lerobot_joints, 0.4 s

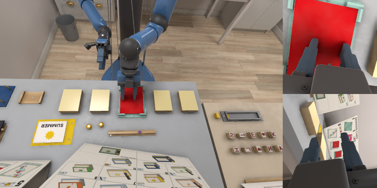R joints -30 -34 113 -108 -32 21, 417 -147 930, 100 0 1, -1 0 100, 40. L joints -29 19 91 -11 -90 28, 572 -13 890, 40 0 -92, 0 -100 0, 42. Torso joints 683. Base. Camera 869 -24 1459, -47 11 -87, 4 99 10
{"right_j1.pos": -30.2, "right_j2.pos": -33.6, "right_j3.pos": 112.8, "right_j4.pos": -108.2, "right_j5.pos": -31.9, "right_j6.pos": 21.3, "right_grip.pos": 42, "left_j1.pos": -29.4, "left_j2.pos": 19.3, "left_j3.pos": 91.2, "left_j4.pos": -11.2, "left_j5.pos": -89.7, "left_j6.pos": 27.6, "left_grip.pos": 45, "t1.pos": 682.8, "forward.pos": 0.0, "left.pos": 0.0, "turn_left.pos": 0.0}

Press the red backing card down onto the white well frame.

{"right_j1.pos": -30.5, "right_j2.pos": -33.7, "right_j3.pos": 113.1, "right_j4.pos": -107.9, "right_j5.pos": -32.1, "right_j6.pos": 21.0, "right_grip.pos": 42, "left_j1.pos": -29.5, "left_j2.pos": 19.2, "left_j3.pos": 92.6, "left_j4.pos": -11.2, "left_j5.pos": -91.3, "left_j6.pos": 27.2, "left_grip.pos": 45, "t1.pos": 682.0, "forward.pos": 0.1, "left.pos": -0.1, "turn_left.pos": 0.0}
